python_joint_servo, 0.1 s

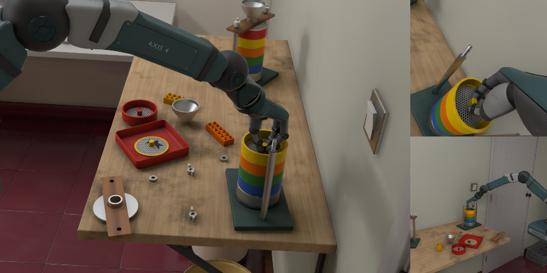R joints -34 45 74 24 0, 635 411 158, 0 0 -100, 83 56 0, 5, tips 15 36 124, 22 60 126, 4 52 123. Torso joints 665. Base. Camera 654 -562 815, -13 82 -55, 98 19 5
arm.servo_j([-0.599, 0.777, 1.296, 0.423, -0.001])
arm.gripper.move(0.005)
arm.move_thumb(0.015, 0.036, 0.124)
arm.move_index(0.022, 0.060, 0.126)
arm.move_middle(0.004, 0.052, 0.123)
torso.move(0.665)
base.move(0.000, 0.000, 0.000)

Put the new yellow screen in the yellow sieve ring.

arm.servo_j([-0.598, 0.779, 1.294, 0.424, -0.002])
arm.gripper.move(0.012)
arm.move_thumb(0.015, 0.032, 0.124)
arm.move_index(0.022, 0.064, 0.126)
arm.move_middle(0.004, 0.057, 0.123)
